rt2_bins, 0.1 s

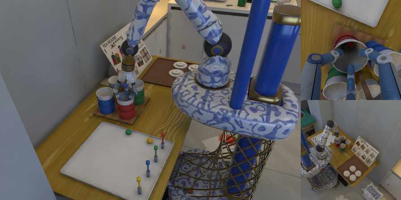R 445 122 861, 13 9 -99, 97 -20 11, 39, tips 0 -27 147, 23 14 147, -24 14 147. Base. Camera -36 970 1558, 30 -74 -60, -93 -37 -1

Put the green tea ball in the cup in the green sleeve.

0 128 128 134 128 128 128 184 128 128 128 128 128 128 128 128 128 128 128 128
